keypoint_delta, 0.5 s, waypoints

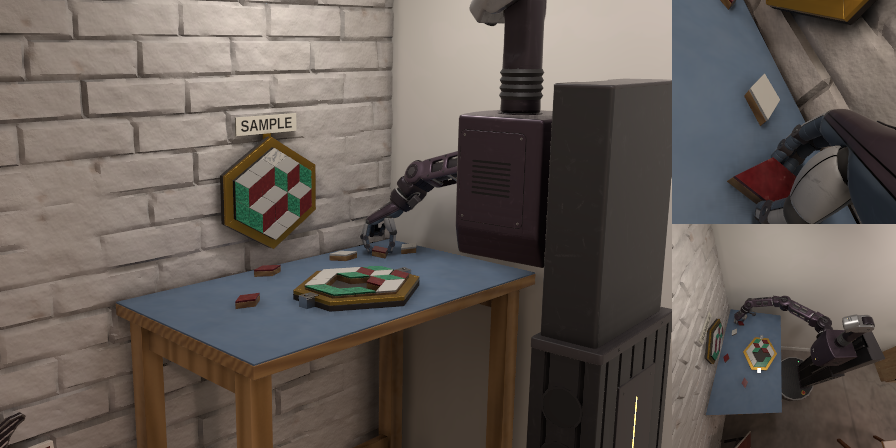R 103 476 1920, 0 100 0, -98 0 20, 33, tips 12 13 105, 20 60 106, 5 59 106, -8 34 55, -18 33 50. Base. Camera 494, 0 21 98, 100 0 0

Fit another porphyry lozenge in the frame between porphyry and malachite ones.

R491454468494497499526501494t501509499i499495499m500498498r500500497l501500497 B500500500
